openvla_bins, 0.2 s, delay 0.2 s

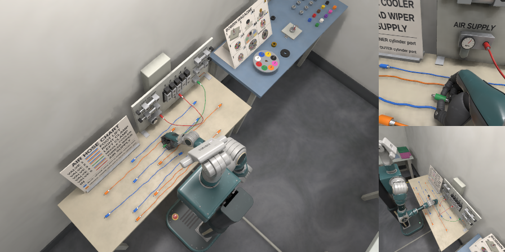R -149 123 1787, -45 63 63, -62 -73 29, 0, tips 18 35 106, 19 56 107, 7 43 71, -10 40 63, -21 40 56. Base. Camera 1702, 4 -39 -92

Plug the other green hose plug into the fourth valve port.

155 125 115 110 127 140 1 128 126 129 128 130 129 128 128 126 128 128 126 128 128 127 128 128 128
